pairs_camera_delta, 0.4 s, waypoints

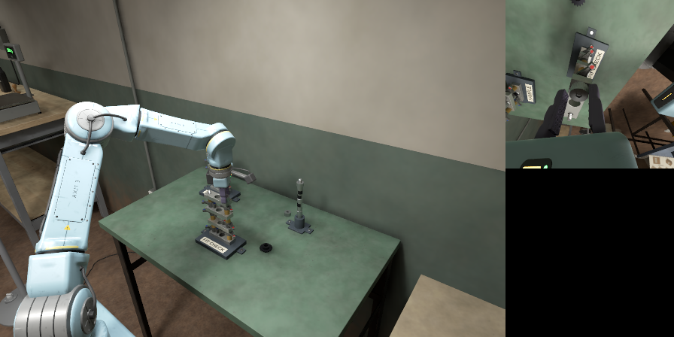R -88 92 1045, 5 88 48, -13 48 -87, 33. Base. Camera 767, -5 -88 -47

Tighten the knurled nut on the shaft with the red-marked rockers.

position x=+12 y=-3 z=+2 rotation rx=-2.3 ry=-42.2 rz=-23.0 | base forward=+0 left=+0 turn_left=+0.0
